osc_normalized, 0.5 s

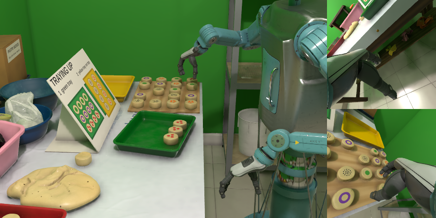R 387 -411 892, 0 1 -100, 66 -75 0, 64, tips 15 7 124, 21 86 125, 4 86 125. L 275 240 696, 0 0 -100, -100 0 0, 96, tips 15 12 123, 21 -106 124, 4 -106 125. Base. Camera 560 1309 1449, -3 -92 -39, -100 4 -1

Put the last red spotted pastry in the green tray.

[-0.153, -0.692, -0.095, -0.010, -0.001, -0.421, -0.33, 0.000, 0.000, 0.000, 0.000, 0.000, 0.000, 0.000, 0.000, 0.000, 0.000, 0.000, 0.000, 0.000, 0.000, 0.000, -1.00, 0.000, 0.000, 0.000, 0.000, 0.000, 0.000, 0.000, 0.000, 0.000, 0.000, 0.000, 0.000]
